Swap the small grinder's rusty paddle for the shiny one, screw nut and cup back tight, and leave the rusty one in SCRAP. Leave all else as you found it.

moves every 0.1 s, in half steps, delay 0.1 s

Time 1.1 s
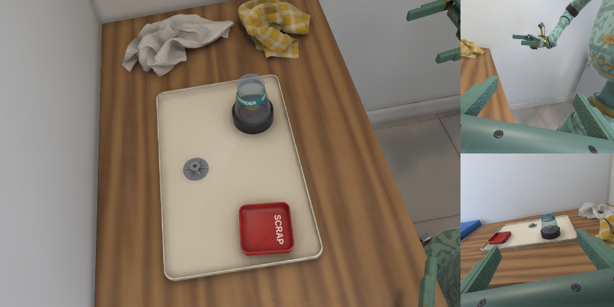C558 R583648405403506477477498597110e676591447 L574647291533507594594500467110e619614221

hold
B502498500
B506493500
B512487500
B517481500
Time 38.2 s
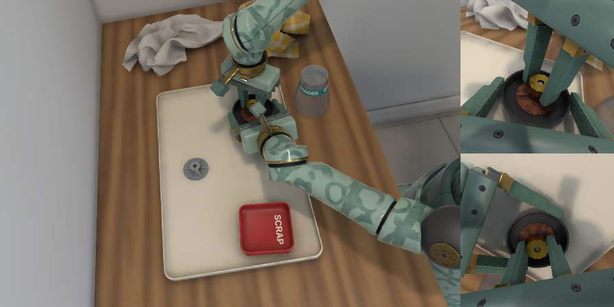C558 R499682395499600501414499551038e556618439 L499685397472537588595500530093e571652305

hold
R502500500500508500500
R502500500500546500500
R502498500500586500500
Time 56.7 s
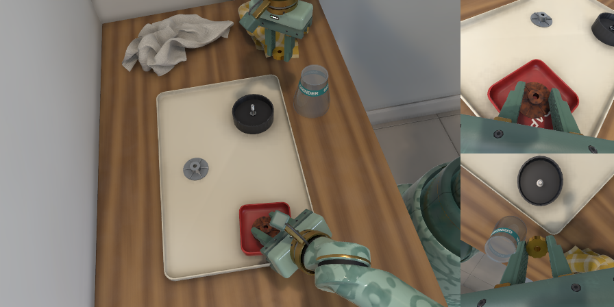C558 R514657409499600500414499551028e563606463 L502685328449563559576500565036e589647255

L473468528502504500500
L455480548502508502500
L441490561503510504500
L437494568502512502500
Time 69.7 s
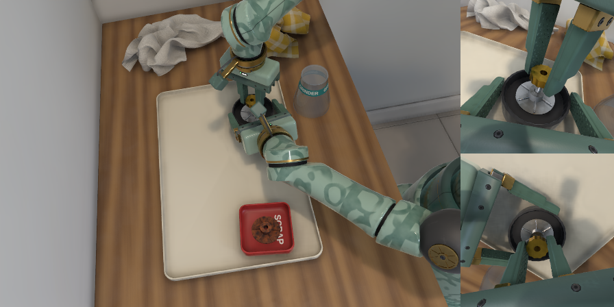C558 R499678395499600500414499551028e556617440 L499685397472537588595500530093e570651304

R502508500
R502508500
R502510500
R502510500
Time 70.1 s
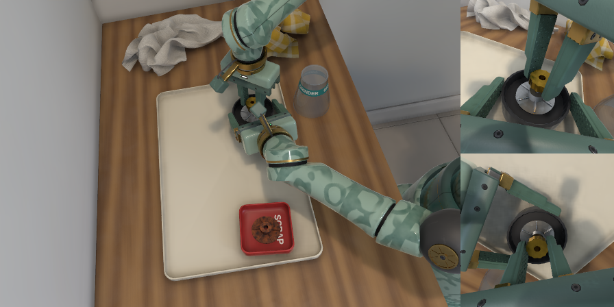C558 R499681395499600500414499551028e556618439 L499685397472537588595500530093e570651304

R500508500
R500504500
R502498500
hold
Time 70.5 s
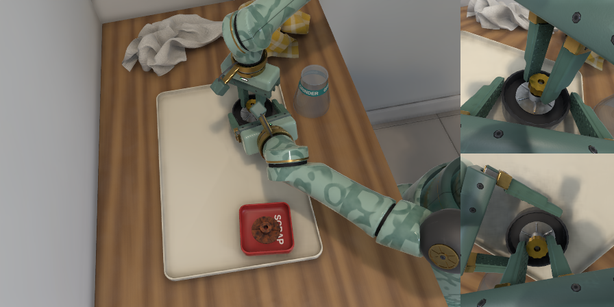C558 R499682395499600500414499551028e556619439 L499685397472537588595500530093e570651304

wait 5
R500500500
R500500500500508500500
R500500500500548500500
R500500500500592500500
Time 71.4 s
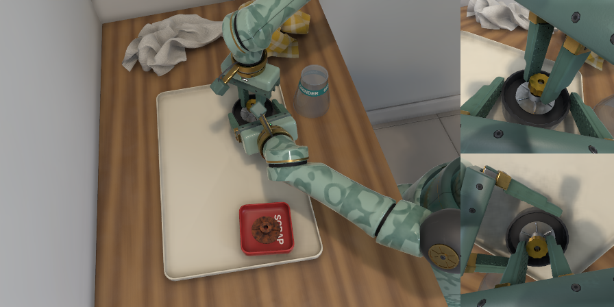C558 R499682395499600500418499557028e556618439 L499685397472537588595500530093e570651304

R500500500500612500500
R500500500500616502500
R502500500500614502500
R502500500500614500500
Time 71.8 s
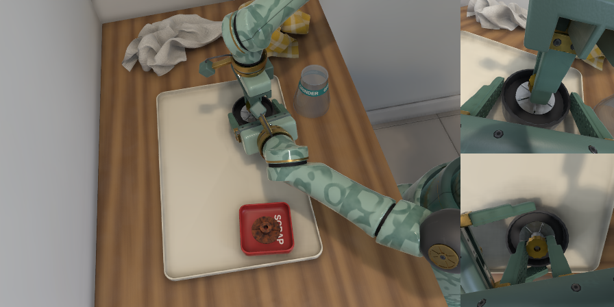C558 R499682395499600500487500599028e556618439 L499685397472537588595500530093e570651304

R502500500500614500500e496488501
R502500500500616500500
R500500500500616500500
R500500500500616500500
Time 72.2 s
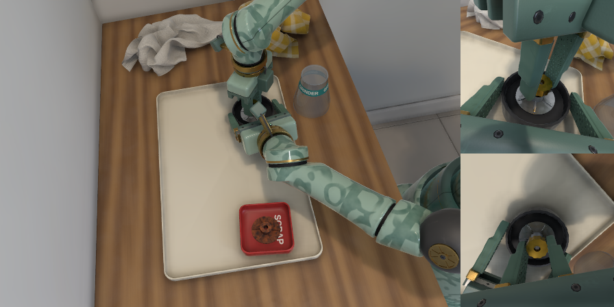C558 R499682395500600500567500575028e555616439 L499685397472537588595500530093e570651304

R500500500500614502500
R500500500500616502500
R500500500500616500500
R500500500500616500500e496488503
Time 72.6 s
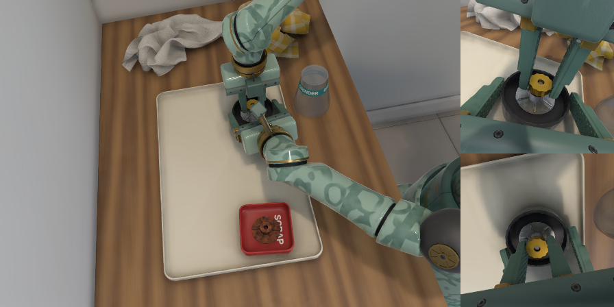C558 R499682395500600500600500497028e555615439 L499685397472537588595500530093e570651304

R502500500500614502500
R502500500500616502500
R502500500500614500500
R500500500500614500500
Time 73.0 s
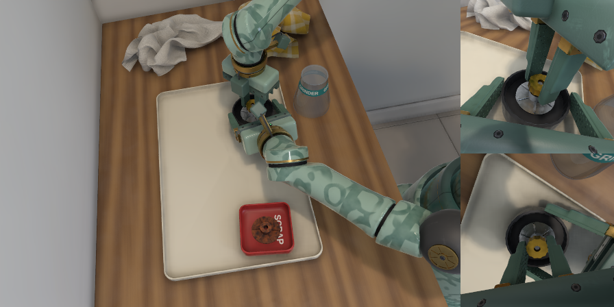C558 R499682395499600500562500422028e554612440 L499685397472537589595500530093e570651304

R500500500500614502500
R502500500500614502500e496484501
R502500500500616500500
R502500500500606500500
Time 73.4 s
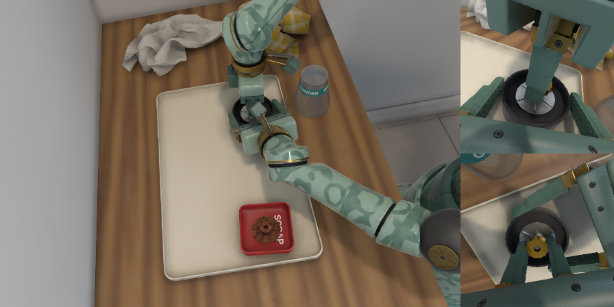C558 R499682395499600500481500402028e553610440 L499685397472537589595500530093e570651304

R502500500500568500500
hold
R500500500500504500500
hold
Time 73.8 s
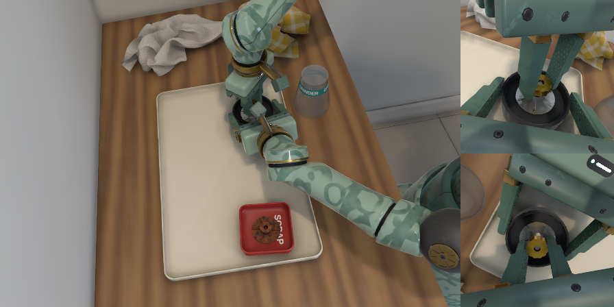C558 R499682395499600500443500418028e553609440 L499685397472537588595500530093e570651304

R500500500500500500510
R500500500500500500509
hold
R502498500
R502498500500492502500
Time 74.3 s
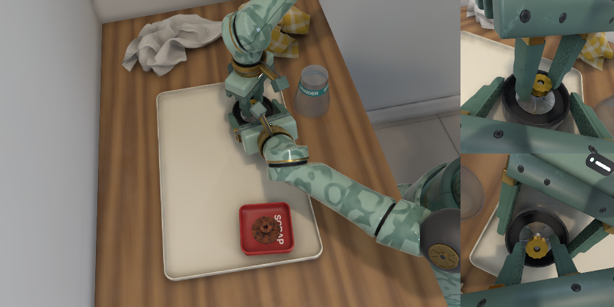C558 R499682395500600500443500418037e553609440 L499685397472537588595500530093e570651304

R500498500500454502500
R502500500500414500500
R502500500502396500500
R502500500502392500500
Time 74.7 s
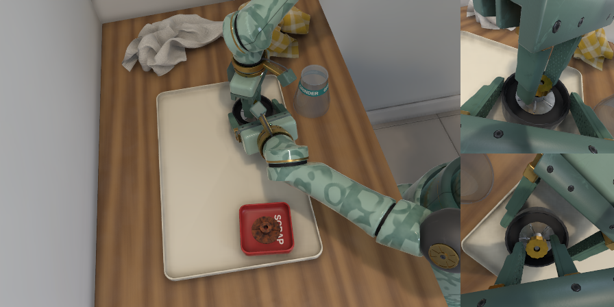C558 R499682395499600500483500401037e554611440 L499685397472537588595500530093e570651304

R500498500500392500500
R500498500500392500500
R502498500500392500500
R502500500502392500500e500502498
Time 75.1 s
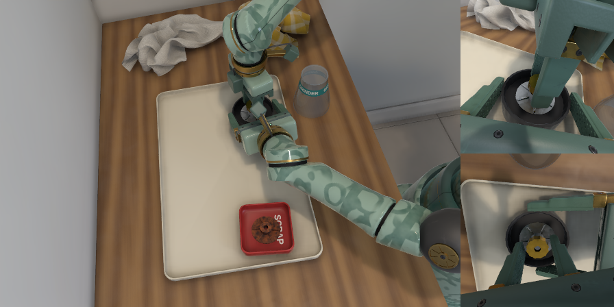C558 R499682395499600500560500420037e555613440 L499685397472537588595500530093e570651304

R502500500502392500500
R500498500500394500500
R500498500500394500500
R502500500500392500500
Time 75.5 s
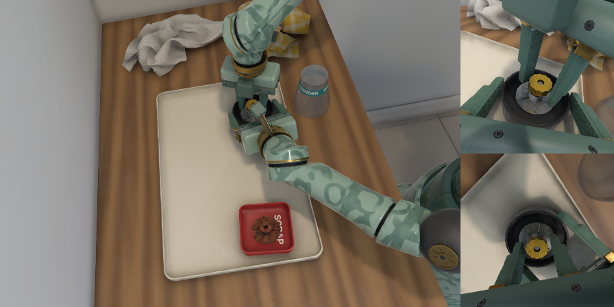C558 R499682395499600500599501489037e555615440 L499685397472537588595500530093e570651304

R502500500500392500500
R500498500500394500500
R502498500500394500500
R502498500500392500500
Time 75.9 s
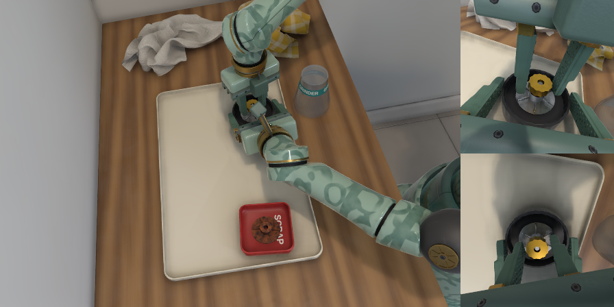C558 R499682395500600500576500564037e555617439 L499685397472537588595500530093e570651304

R500500502500392500500
R500500500500400500500e500500500
R502500500500438500500
R500498500500478502500
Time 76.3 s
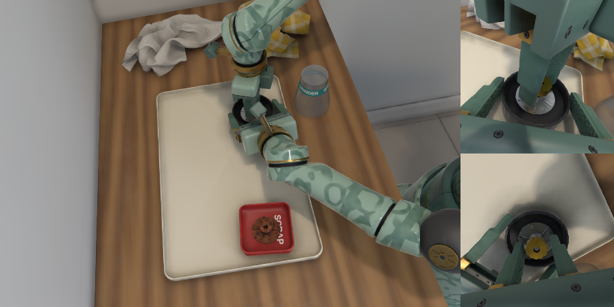C558 R499682395500600500512500599037e556617439 L499685397472537588595500530093e570651304

hold
R502498500
R502498500500500500463
hold
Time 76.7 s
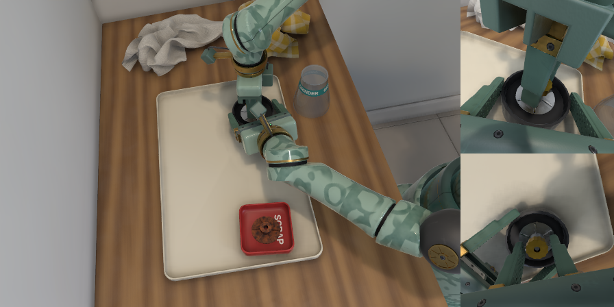C558 R499682395499600500508500600037e556617439 L499685397472537588595500530093e570651304

hold
hold
R500498500500508500500
R500498500500546500500
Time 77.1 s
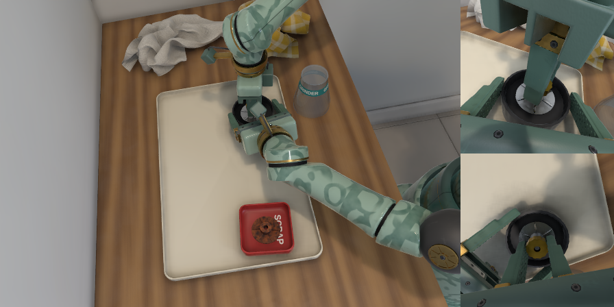C558 R499682395499600500508500600028e556617439 L499685397472537588595500530093e570651304

R500500500500586500500
R500500500500604500500
R500500500500608500500
R500500500500608500500
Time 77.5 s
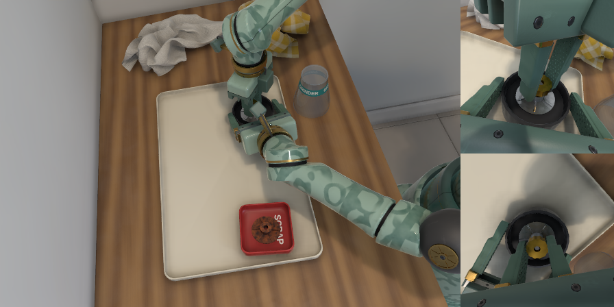C558 R499682395500600500565500576028e555616439 L499685397472537588595500530093e570651304

R502500500500608500500
R502500500500608500500e496488503
R502500500500608500500
R502500500500608500500
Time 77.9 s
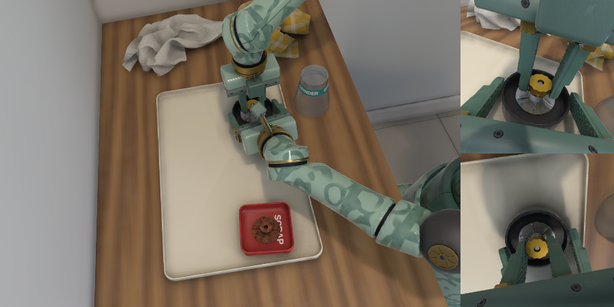C558 R499682395500600500600500504028e555614439 L499685397472537588595500530093e570651304

R502500500500608500500
R502500500500608500500
R502500500500608502500
R502500500500608502500
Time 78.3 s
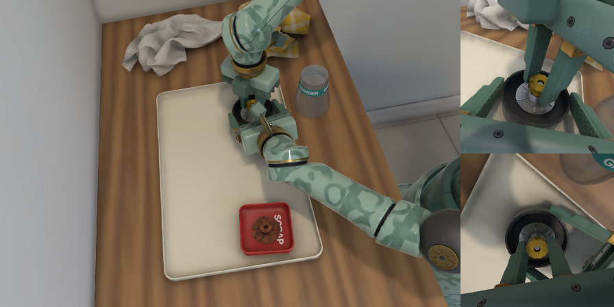C558 R499682395500600500572500430028e554613440 L499685397472537588595500530093e570651304

R502500500500608500500e496486501
R502500500500608500500
R502500500500608500500
R502500500500606502500
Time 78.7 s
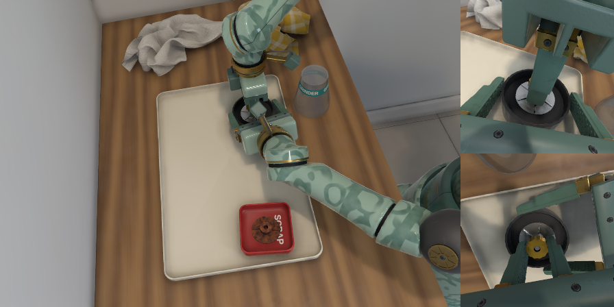C558 R499682395500600500498500400028e553611440 L499685397472537589595500530093e570651304

R502500500500600502500
R502500500500562500500
R502500500500522500500
hold
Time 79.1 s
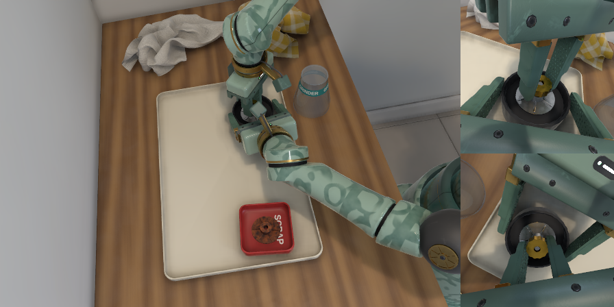C558 R499682395499600500444500417028e553610440 L499685397472537588595500530093e570651304

hold
R502498500500498500510
R502498500500498500509
R500498500500500500500
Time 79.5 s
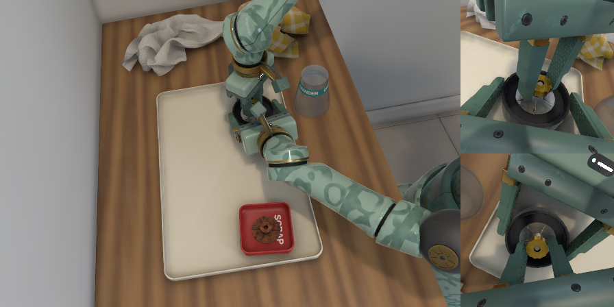C558 R499682395499600500444500417038e553610440 L499685397472537588595500530093e570651304

hold
R500498500500492500500
R500498500500454500500
R502500500500414500500
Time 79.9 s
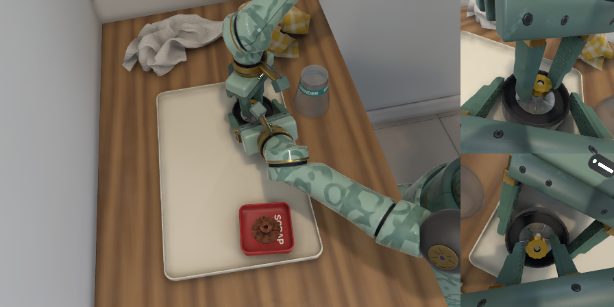C558 R499682395499600500449500414037e553610440 L499685397472537588595500530093e570651304

R502500500500396500500
R500500500500394500500
R500498500500394500500e502502498
R502498500500392500500
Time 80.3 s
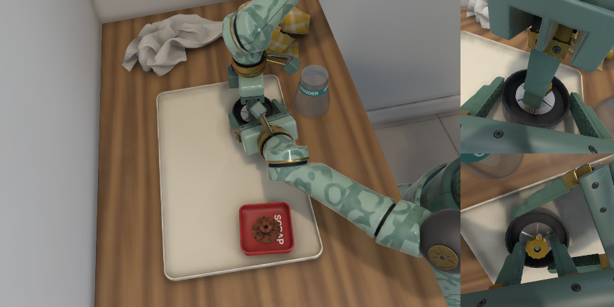C558 R498682395500600500523500403037e554612440 L499685397472537588595500530093e570651304

R502498500500392500500
R502500500500392500500
R500500500500392502500
R500500500500392502500
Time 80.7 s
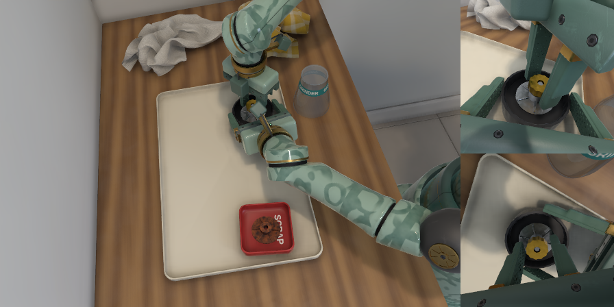C558 R498682395500600500587500451037e555614440 L499685397472537588595500530093e570651304

R502498500502392500500
R502498500502392500500
R502498500500392500500
R502500502500392500500
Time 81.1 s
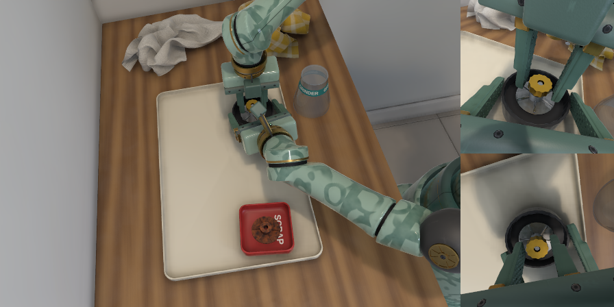C558 R499682395500600500596500529037e555616439 L499685397472537588595500530093e570651304

R500500500500394500500e500502500
R500498500500394500500
R500498500500392500500
R502500500500398500500
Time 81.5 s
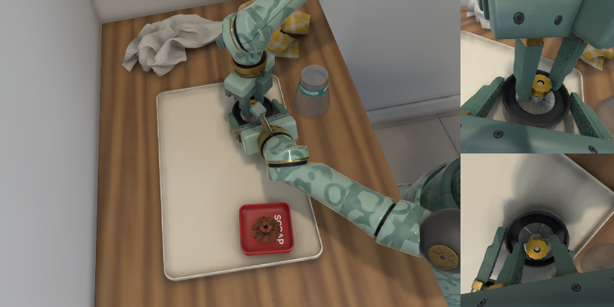C558 R499682395500600500545500589037e556617439 L499685397472537588595500530093e570651304

R502498500500436500500
hold
hold
hold
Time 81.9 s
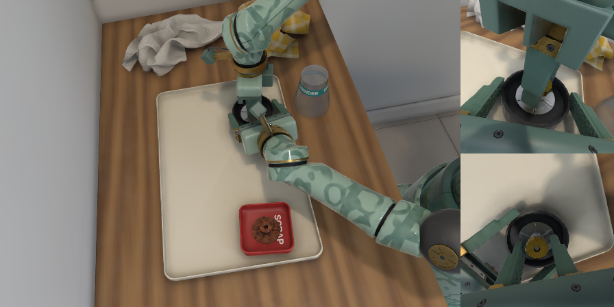C558 R499682395500600500508500600037e556618439 L499685397472537588595500530093e570651304

R500500500500500500463
hold
hold
hold
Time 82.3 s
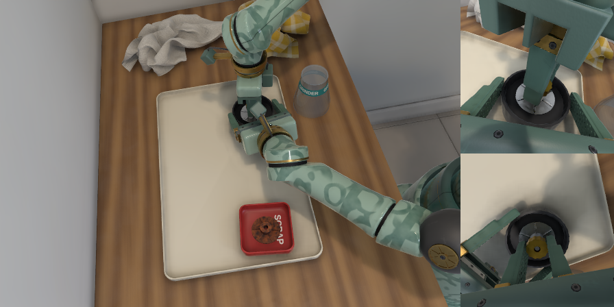C558 R499682395500600500507500600028e556618439 L499685397472537588595500530093e570651304

R500498500500524500500
R500500500500568500500
R502500500500598502500
R502500500500608502500
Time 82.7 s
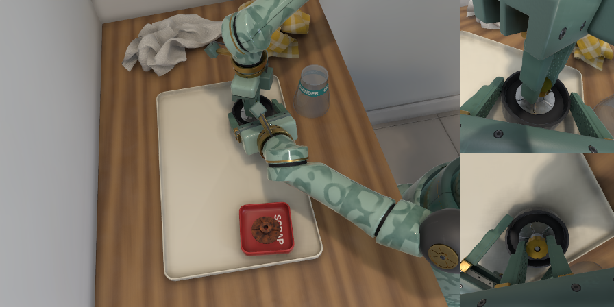C558 R499682395500600500549500587028e556617439 L499685397472537588595500530093e570651304

R500500500500608500500e496488503
R500500500500608500500
R500500500500608500500
R500500500500608500500
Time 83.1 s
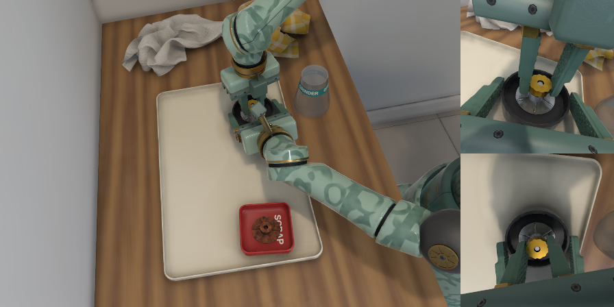C558 R499682395500600500597500524028e555615439 L499685397472537588595500530093e570651304

R502500500500608500500
R502500500500606502500
R502500500500606502500
R500500500500608500500e498484502
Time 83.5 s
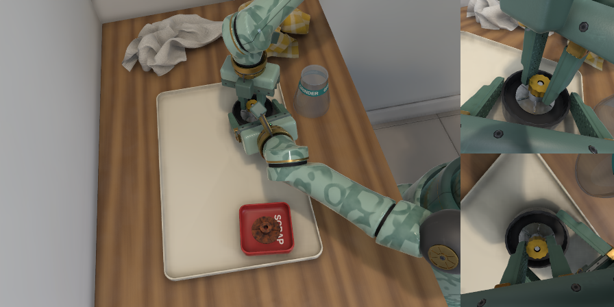C558 R499682395499600500584501446028e554614440 L499685397472537589595500530093e570651304

R500500500500608500500
R502500500500608502500
R502500500500608502500
R502500500500608500500
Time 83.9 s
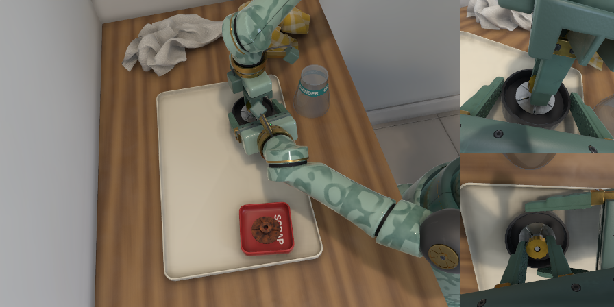C558 R499682395499600500518500402028e554612440 L499685397472537589595500530093e570651304

R502500500500608500500
R502500500500608500500
R502500500500582500500
R502500500500540500500
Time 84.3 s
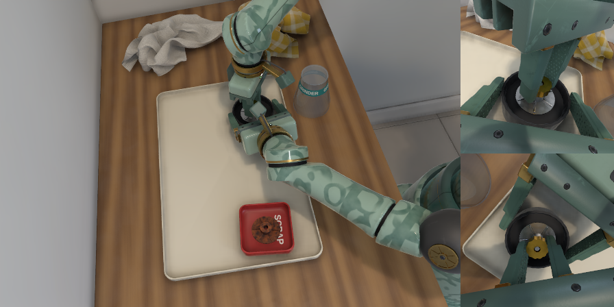C558 R499683395499600500447500415028e553610440 L499685397472537588595500530093e570651304

hold
hold
R502498500500500500510
R502498500500500500509
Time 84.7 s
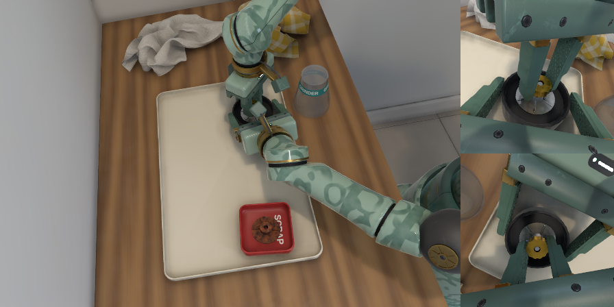C558 R499683395499600500443500418036e553610440 L499685397472537588595500530093e570651304

hold
hold
R500500500500492500500
R500500500500454500500
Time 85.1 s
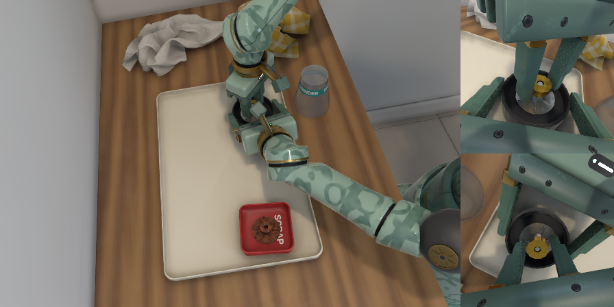C558 R499683395499600500445500416037e553610440 L499685397472537588595500530093e570651304

R500498500500414500500
R500498500500396502500
R502498500500394502500e500502500
R502500500502394500500
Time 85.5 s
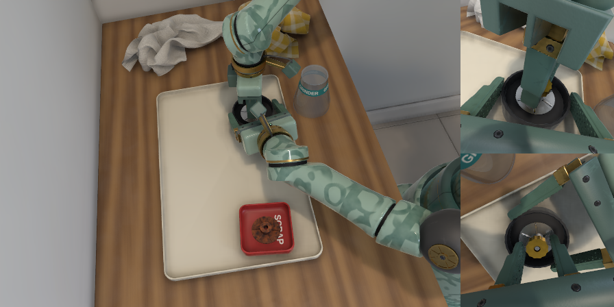C558 R499683395499600500513500401037e554612440 L499685397472537588595500530093e570651304

R500498500502392500500
R502500500500392500500
R502500500500392500500
R500498500500392500500
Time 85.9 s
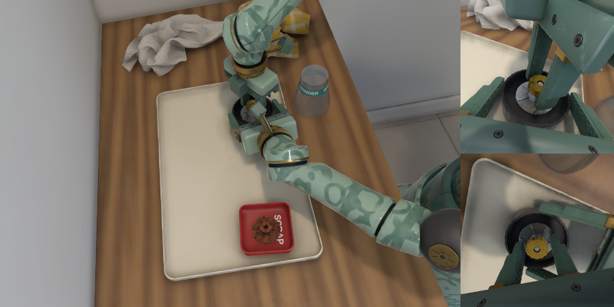C558 R499683395499600500581501442037e555614440 L499685397472537588595500530093e570651304

R502498500500392500500
R502500500500392500500
R500500502500392500500
R500498500500392500500
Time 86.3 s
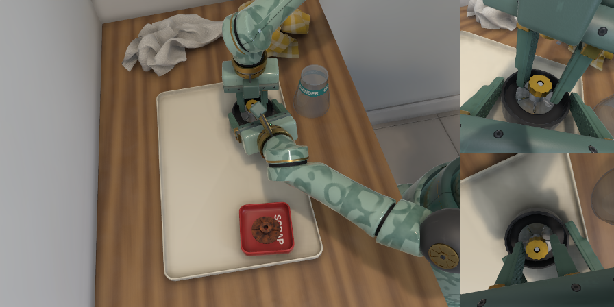C558 R499683395500600500598500519037e555616439 L499685397472537588595500530093e570651304

R502498500500392500500e500502500
R502498500500392500500
R500498500500392502500
R502500500500392502500
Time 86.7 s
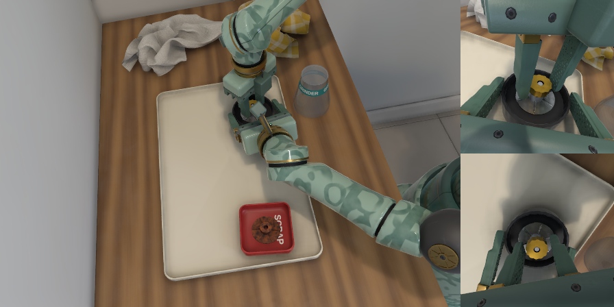C558 R499683395500600500553500585037e556617439 L499685397472537588595500530093e570651304

R502500500500400500500
R500498500500438500500
R500498500500478500500
hold
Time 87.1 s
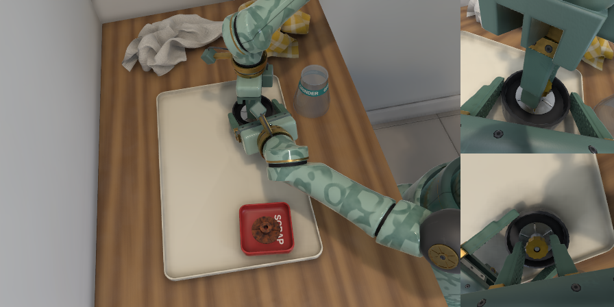C558 R499682395500600500508500600037e556618439 L499685397472537588595500530093e570651304

R502500500
R502500500500500500463
hold
hold
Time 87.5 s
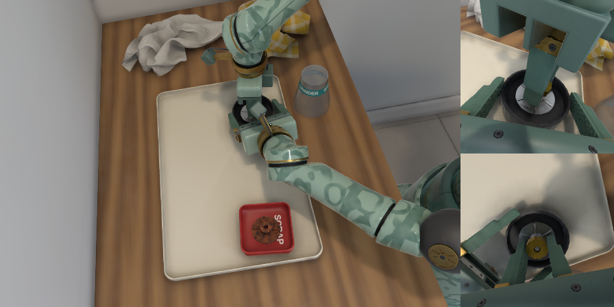C558 R499683395500600500507500600028e556618439 L499685397472537588595500530093e570651304

hold
R500498500500508500500
R500498500500546500500
R500498500500586500500
R500498500500604500500e496488503
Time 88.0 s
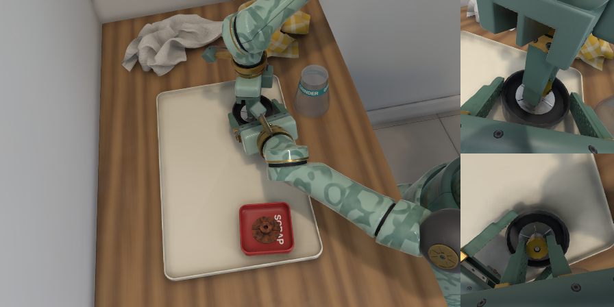C558 R499683395500600500530500595028e556618439 L499685397472537588595500530093e570651304

R502498500500608500500
R502498500500608500500
R500498500500608500500
R500498500500608500500
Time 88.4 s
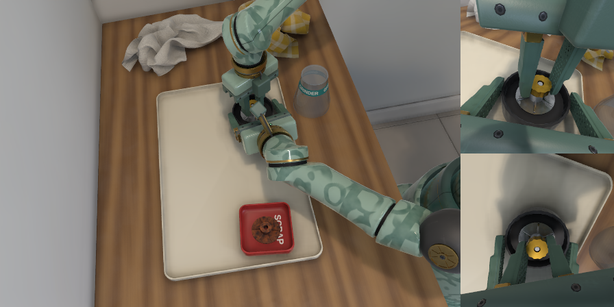C558 R499683395500600500590500544028e555616439 L499685397472537588595500530093e570651304

R502498500500608500500
R502498500500608500500
R502498500500608500500e494486501
R500498500500608500500
